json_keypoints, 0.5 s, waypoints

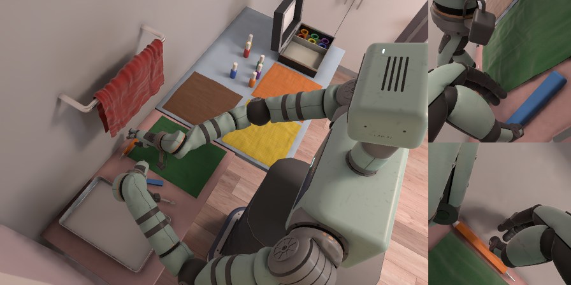R 626 40 35, 40 1 -92, 92 1 40, 18, tips 20 49 97, 18 83 105, 3 77 105. L 538 142 43, 14 1 -99, -38 93 -5, 37, tips 13 -14 105, 18 -64 106, 4 -64 105. Base. Camera 219 419 969, 16 -49 -86, -87 -48 11
{"right": {"points": [578.3, 39.1, 144.7, 608.9, 39.5, 27.1, 643.8, 40.0, 42.4], "thumb": [20.4, 49.4, 96.7], "index": [17.7, 83.2, 105.4], "middle": [3.5, 76.9, 105.3]}, "left": {"points": [520.7, 141.0, 161.4, 527.3, 168.5, 41.4, 548.8, 115.7, 44.0], "thumb": [12.9, -14.2, 104.7], "index": [17.7, -63.9, 105.6], "middle": [3.5, -63.8, 105.1]}, "base": [0.0, 0.0, 0.000]}

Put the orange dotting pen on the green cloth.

{"right": {"points": [580.6, 35.7, 117.6, 611.1, 36.7, 0.0, 645.7, 37.6, 15.1], "thumb": [20.6, 49.1, 96.9], "index": [17.8, 84.0, 105.0], "middle": [3.4, 76.7, 105.3]}, "left": {"points": [521.6, 140.8, 133.5, 529.1, 167.0, 13.6, 549.3, 117.1, 16.1], "thumb": [13.1, -16.1, 104.4], "index": [17.7, -62.6, 105.3], "middle": [3.6, -62.8, 105.9]}}
